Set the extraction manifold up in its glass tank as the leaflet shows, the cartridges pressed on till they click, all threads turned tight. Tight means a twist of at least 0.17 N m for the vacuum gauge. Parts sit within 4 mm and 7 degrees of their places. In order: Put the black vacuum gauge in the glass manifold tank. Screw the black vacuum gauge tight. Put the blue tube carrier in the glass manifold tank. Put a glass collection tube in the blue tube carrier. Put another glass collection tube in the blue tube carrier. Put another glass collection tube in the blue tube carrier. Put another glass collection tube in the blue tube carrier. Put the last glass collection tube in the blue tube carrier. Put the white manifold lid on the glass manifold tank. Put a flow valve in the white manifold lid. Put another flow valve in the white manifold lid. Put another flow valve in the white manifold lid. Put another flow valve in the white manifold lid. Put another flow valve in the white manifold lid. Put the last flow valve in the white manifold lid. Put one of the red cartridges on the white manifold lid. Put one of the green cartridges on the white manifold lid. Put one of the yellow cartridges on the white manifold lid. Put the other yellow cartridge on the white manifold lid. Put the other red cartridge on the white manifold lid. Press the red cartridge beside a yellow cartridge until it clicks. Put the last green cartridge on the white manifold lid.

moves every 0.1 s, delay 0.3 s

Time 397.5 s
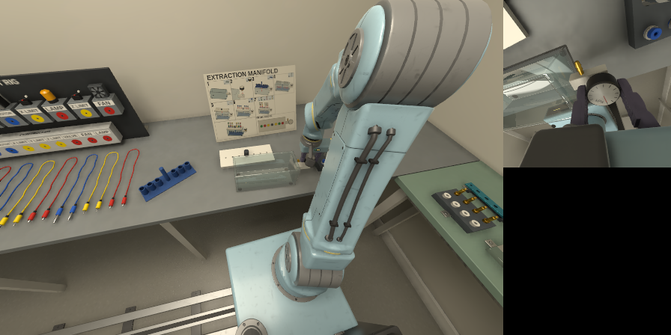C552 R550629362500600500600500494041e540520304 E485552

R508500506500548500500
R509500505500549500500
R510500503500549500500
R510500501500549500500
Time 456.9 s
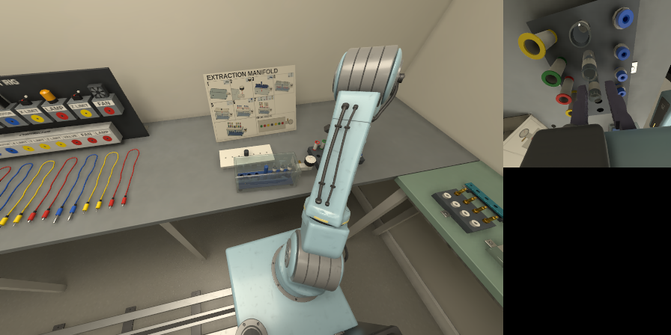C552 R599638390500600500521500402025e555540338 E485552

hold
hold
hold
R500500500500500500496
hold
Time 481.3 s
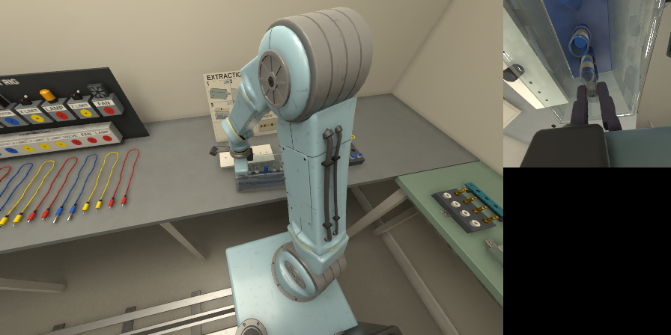C552 R490634353500600499511499401015e517522305 E485552

hold
R500495500
R500486501
R500477506500498500510
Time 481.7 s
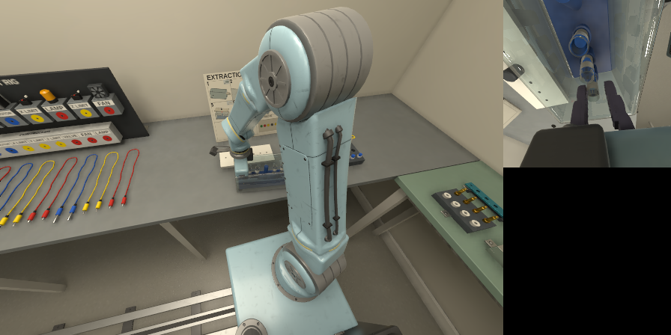C552 R490634353500600499511499401024e517522305 E485552

R501471513500494500500
R501473522500489500500
R501482530500485500500
R501491536500483500500
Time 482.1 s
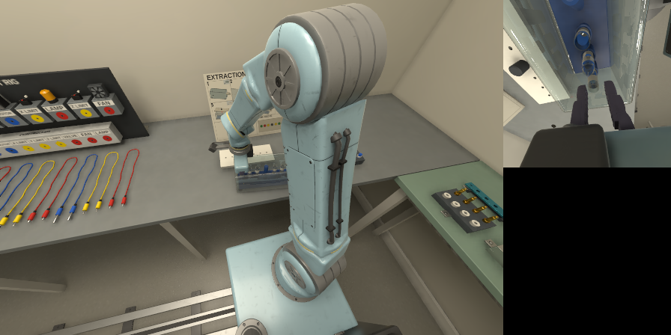C552 R490629354500600499512499401024e519521302 E485552

R502496536500483500500
R502499536500483500500
R502501536501483500500
R501503534501483500500
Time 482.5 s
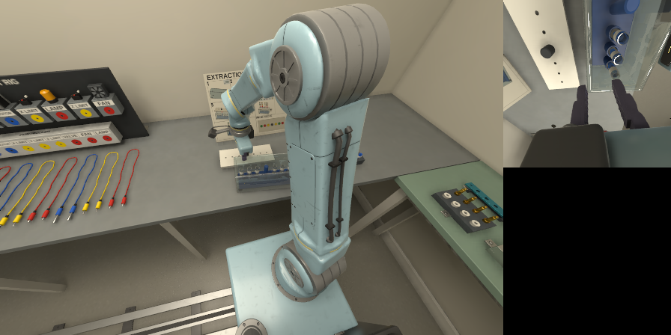C552 R491620366500600499532499405034e520522305 E485552

R501504531500484500500
R501507523500489500500
R501508512501495500500
R500507503501498500500
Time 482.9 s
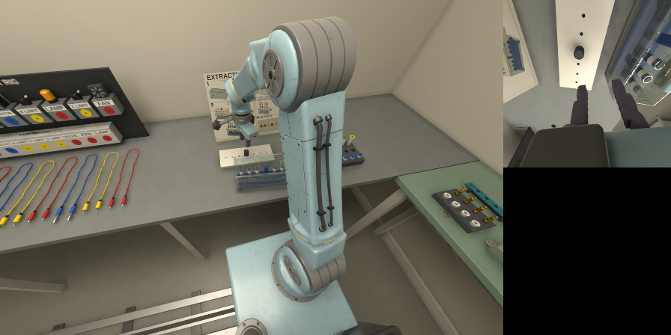C552 R491620382500600499556500417034e519527316 E485552

R500503501
hold
hold
hold
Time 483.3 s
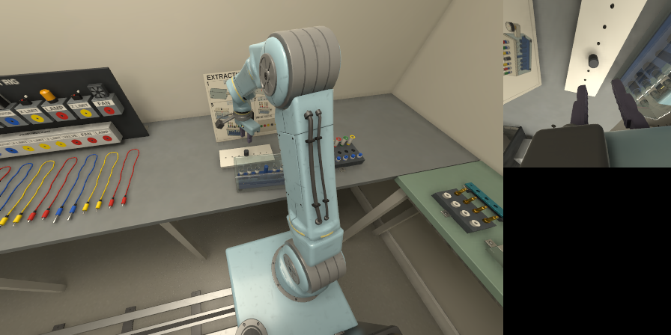C552 R492623388500600500565500424034e518530322 E485552

R500505499
R500511499
R500519500
R500524500
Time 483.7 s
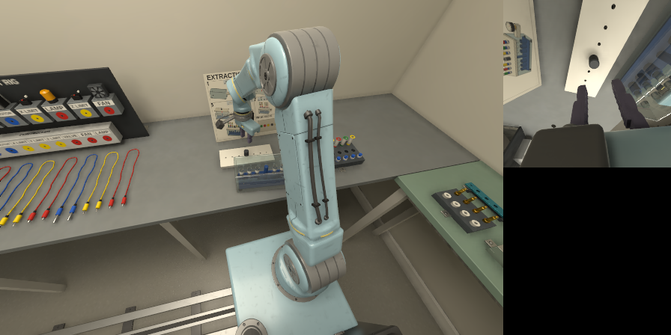C552 R492624388500600500565500424034e518530322 E485552

R500527500
R500528500
R500525500
R500520500
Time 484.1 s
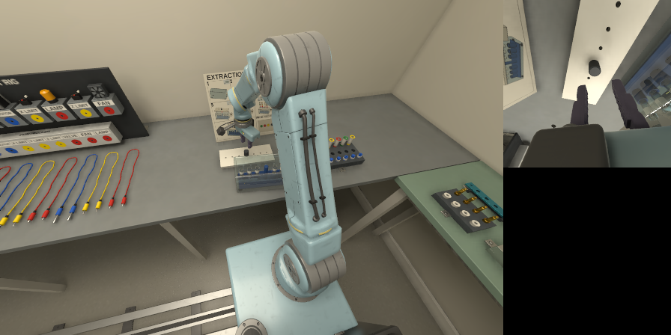C552 R492632388500600500565500424034e517532325 E485552

R500516500
R500513500
R501509499
R501506498
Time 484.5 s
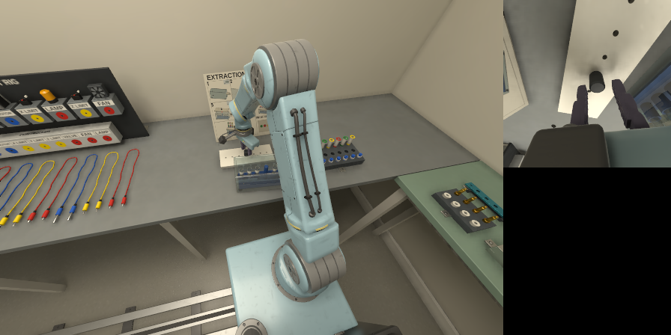C552 R492643388500600500565500424034e515536331 E485552

R501504499
R501503499
R501502499
hold
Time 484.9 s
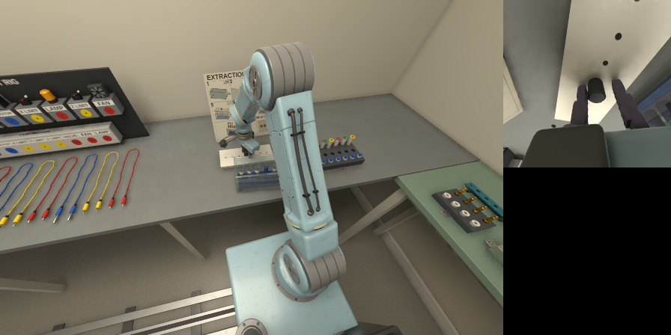C552 R492647388500600500565500424034e514538333 E485552

hold
R500500499500500500466
hold
R500500500
hold
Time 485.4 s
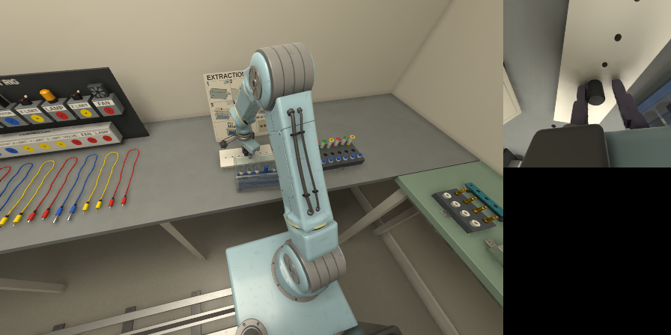C552 R493647388500600500565500424034e514538333 E485552

hold
hold
hold
hold
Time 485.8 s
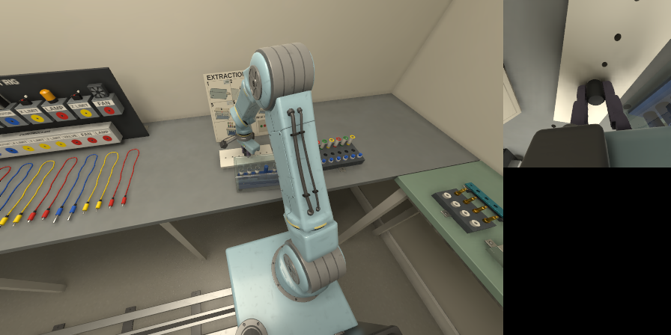C552 R493647387500600500565500424021e514538333 E485552

R500491500
R500480500
R501466498
R502456497
R504451494
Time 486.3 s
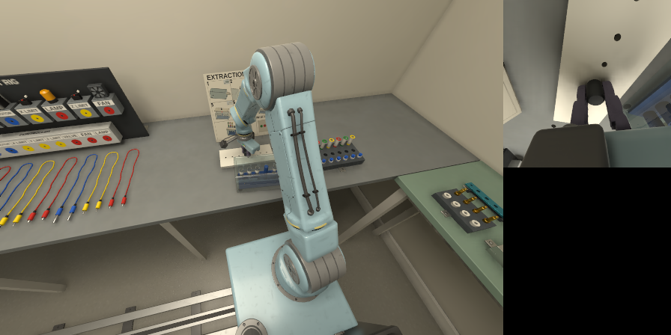C552 R493646387500600500565500424021e514537332 E485552

R506452490500501500500
R510457485
R515463478500502500500
R520477470
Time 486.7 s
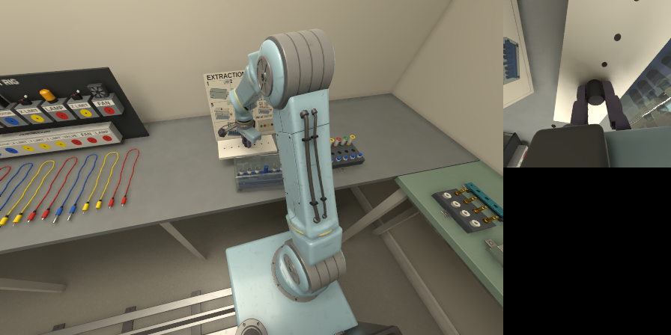C552 R493628386500600500565500424021e518530322 E485552

R523490464499502500500
R525498461499503500500
R525502461500503500500
R521505466
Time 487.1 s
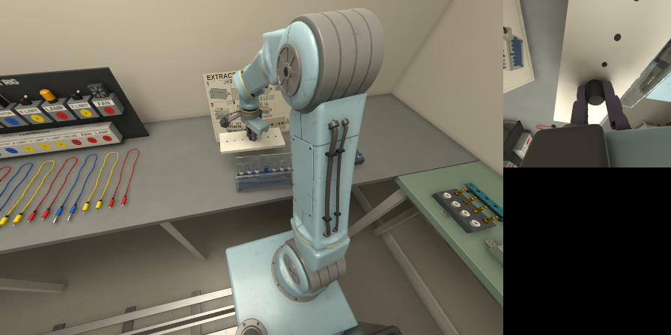C552 R500613377500600500563500422021e524522308 E485552

R516507474500501499500
R509508485
R504507494499501500500
R501504499
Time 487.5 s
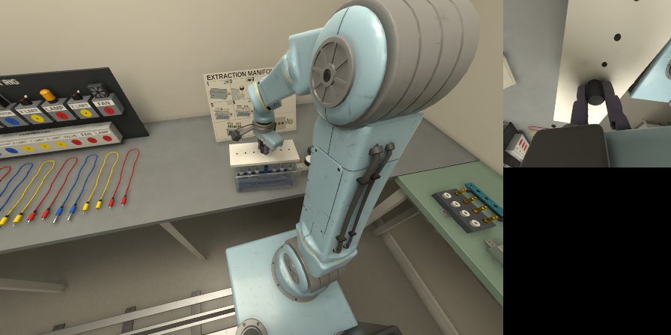C552 R510614361499600500560501420021e531518294 E485552

R500500500500500500500
hold
R500499500
hold
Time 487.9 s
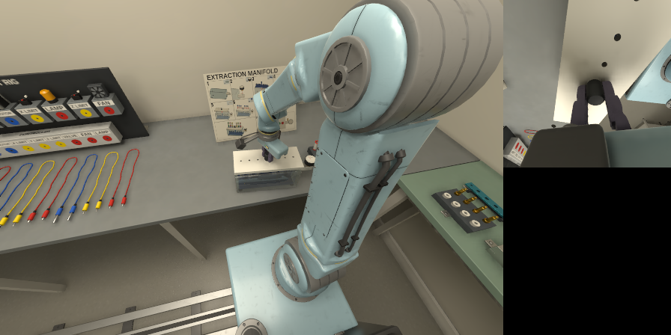C552 R513617356500600500559500419021e532517292 E485552

R500500501
R499501501500499500500
R499502501
R500502500
R500503500
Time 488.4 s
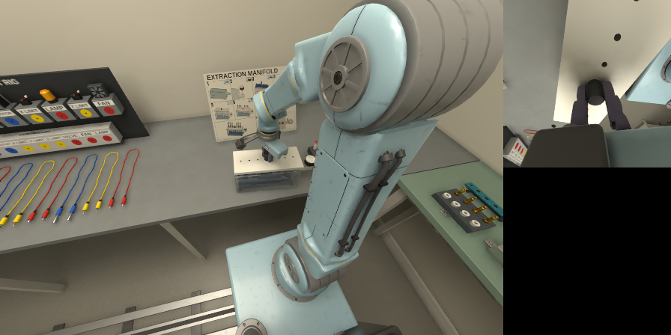C552 R513617357500600500559500420021e531517293 E485552

R500504500
R500505500
R500505500
R500504500
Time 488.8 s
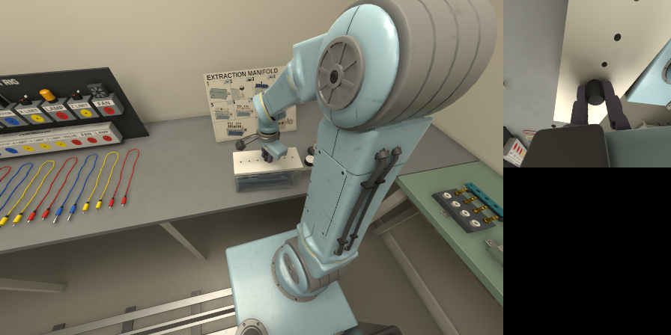C552 R512619357500600500560500420021e531518294 E485552

R500503500
hold
hold
R500499500
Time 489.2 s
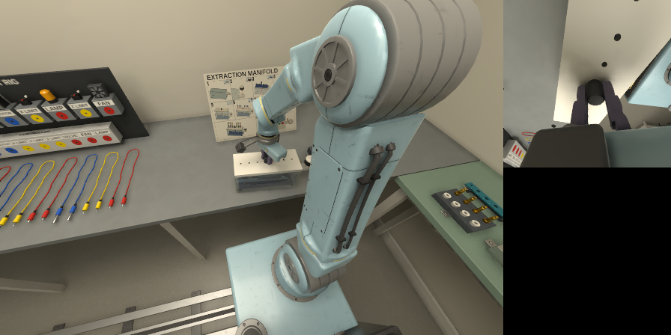C552 R512621357500600500560500420021e530518295 E485552

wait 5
R500500500500500500513
hold
hold
hold
hold
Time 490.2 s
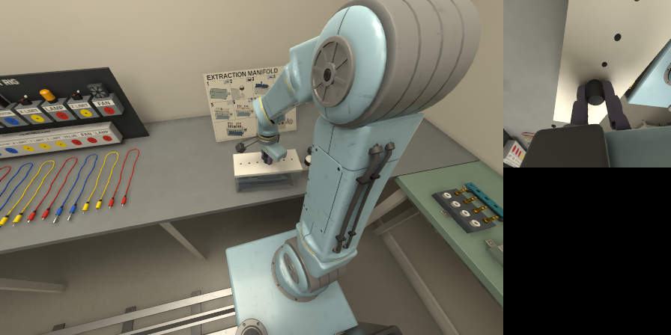C552 R512622357500600500560500420021e530518296 E485552

hold
R500494500
R500484500
R501471501
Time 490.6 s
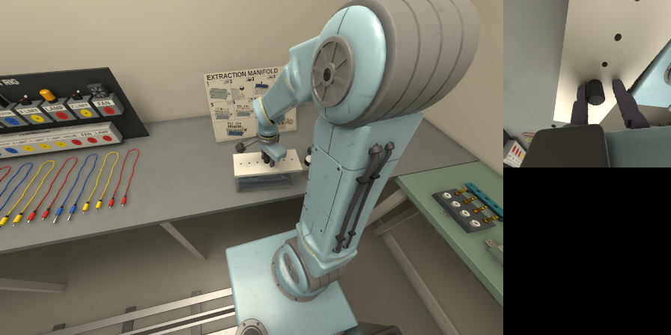C552 R512621357500600500560500420034e530518296 E485552

R504459502500501500500
R511462503500502500492
R521477505500504500500
R532494509500506500500
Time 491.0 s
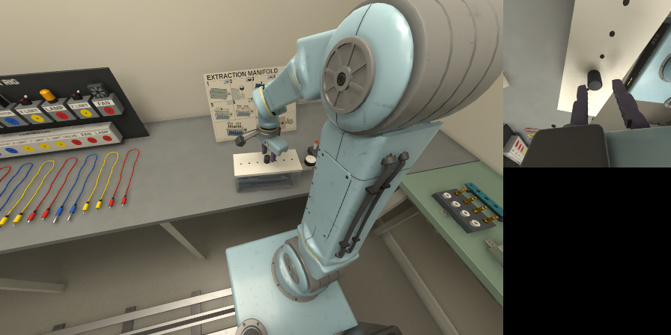C552 R513612357500600500560500420034e532517292 E485552

R541509511500508500500
R547517512500510500500
R549519513500510500500
R550518513500510500500
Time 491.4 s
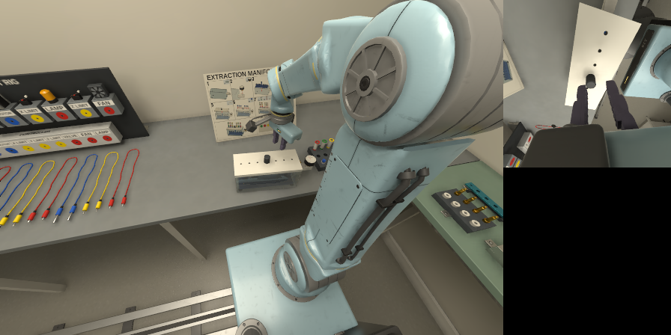C552 R524604360500600500554500416026e535516287 E485552

R549518513500509499500
R549519513500510499500
R549519513500510500500
R547521512500509500500
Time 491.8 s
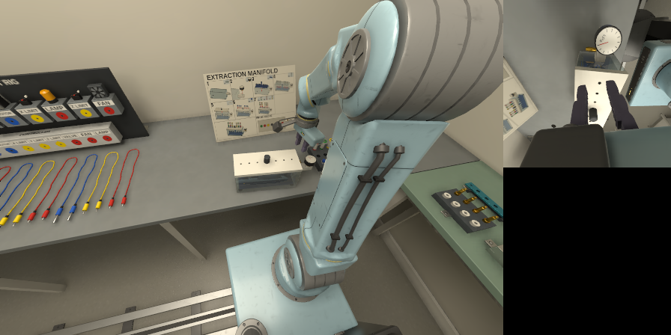C552 R545612366499600500541500409026e537518295 E485552

R545527512500509500500
R536534510500507500500
R524540507500505499500
R514540504500503499500
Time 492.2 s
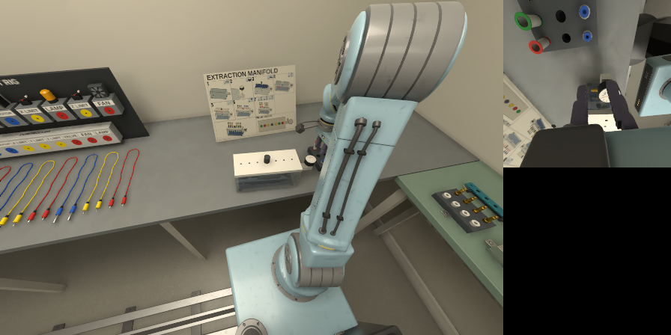C552 R567622372500600500527500404026e541521308 E485552

R505531502
R501521500
R500514500
R499508500
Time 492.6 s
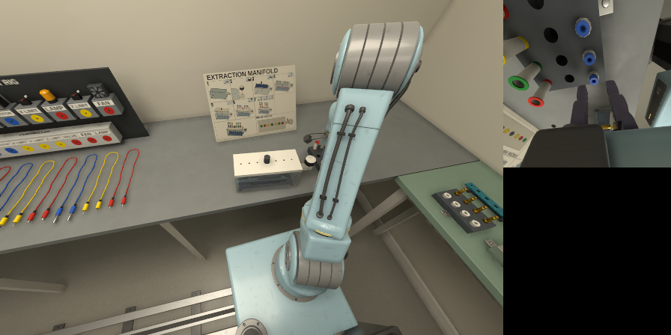C552 R576639374500600499521499402026e546528323 E485552

hold
hold
R500500500
hold
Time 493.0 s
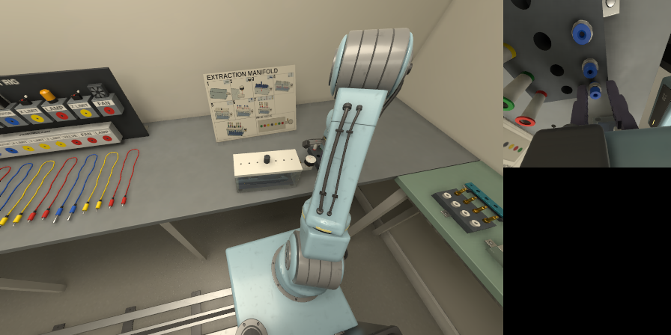C552 R576644374500600499521499402026e547531328 E485552

R500500499
hold
R501500499500500500488
hold
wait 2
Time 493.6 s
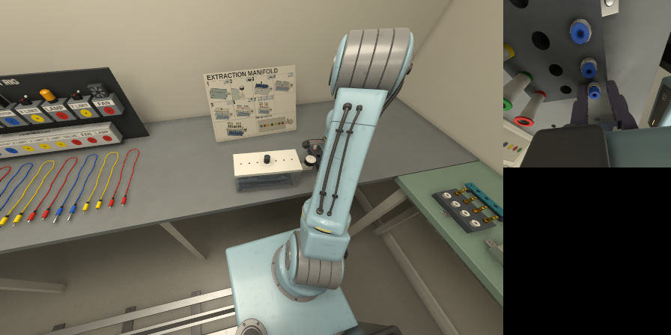C552 R576644374500600499521499402026e547531327 E485552

R500494500500500500494
R500484500
R498470499
R495458498
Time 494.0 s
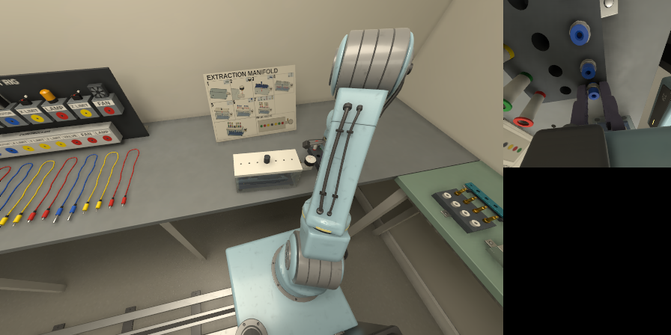C552 R576644374500600499521499402017e548531327 E485552

R488453495500501500500
R478454492500502500500
R467462488500502500500
R458472485500503500500
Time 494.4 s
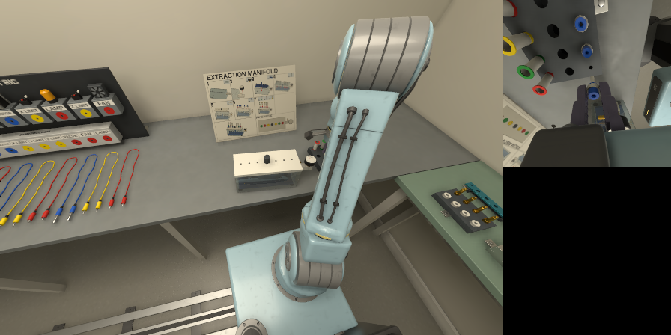C552 R575629373500600500521500402017e545526319 E485552

R453482483499503500500
R451489483499503500500
R453494484500503501500
R458497485500503501500
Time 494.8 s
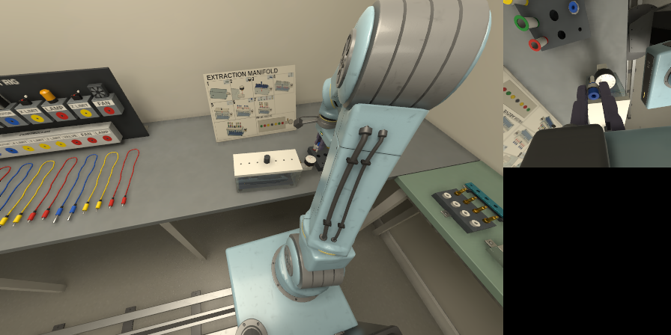C552 R559614368501600500517500401017e539519302 E485552

R471502490
R485506495
R494507498500500500500
hold
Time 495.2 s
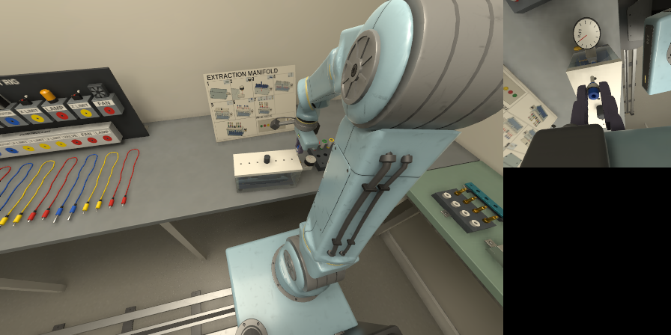C552 R540611361500600500512500401017e536517291 E485552

hold
hold
R500503500
R500505500
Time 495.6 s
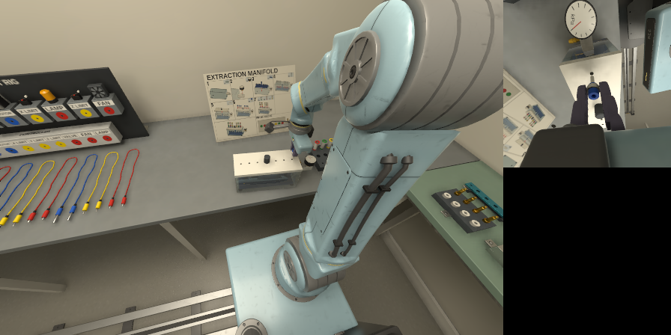C552 R537613360500600500512500401017e536517291 E485552

R500506500
R500507500
R500509500
R500510500
R500510500
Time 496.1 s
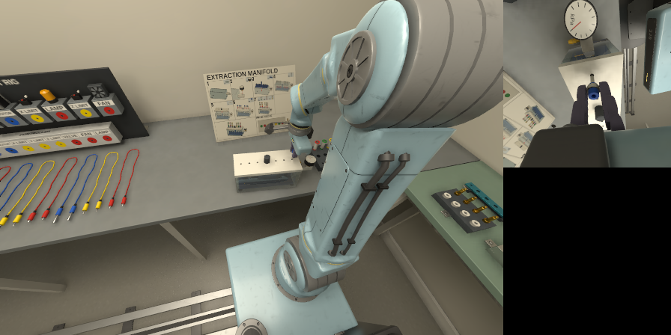C552 R537615360500600500512499401017e536517292 E485552

R500510500
R500507500
R500504500
hold
